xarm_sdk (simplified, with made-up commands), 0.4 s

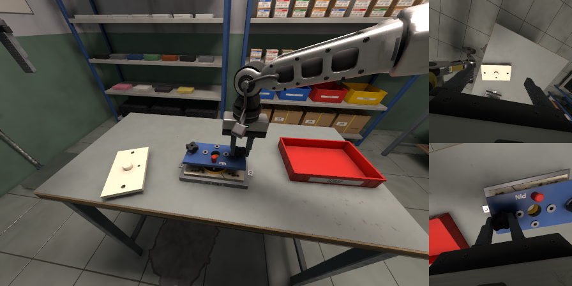R 443 -68 100, 0 0 -100, 9 100 0, 31. L 421 439 322, 0 0 -100, 100 6 0, 110. Base. Head 1 40. Camera 125 2 400, 76 2 -64, 2 -100 0
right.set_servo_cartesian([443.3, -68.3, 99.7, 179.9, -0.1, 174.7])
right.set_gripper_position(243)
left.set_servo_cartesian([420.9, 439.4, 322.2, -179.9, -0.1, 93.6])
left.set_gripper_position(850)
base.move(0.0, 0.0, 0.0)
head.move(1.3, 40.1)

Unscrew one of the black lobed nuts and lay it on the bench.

right.set_servo_cartesian([443.3, -68.0, 99.7, 179.9, -0.1, 227.6])
right.set_gripper_position(169)
left.set_servo_cartesian([421.0, 439.3, 322.4, -179.9, -0.1, 93.6])
base.move(-0.1, 0.0, 0.0)
